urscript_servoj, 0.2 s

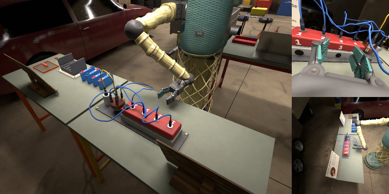R joints 92 15 43 117 19 115 146, 687 -101 142, 87 -46 -19, -47 -88 1, 70. Torso joints 829. Camera 1478 141 815, -71 -33 -63, -40 92 -4
servoj([1.5978, 0.2703, 0.7492, 2.0464, 0.3378, 2.0129, 2.5465])
rq_move(97)
set_torso([0.829])

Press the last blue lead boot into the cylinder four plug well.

servoj([1.6022, 0.2641, 0.7512, 2.0505, 0.3488, 2.0139, 2.5506])
rq_move(95)
set_torso([0.827])
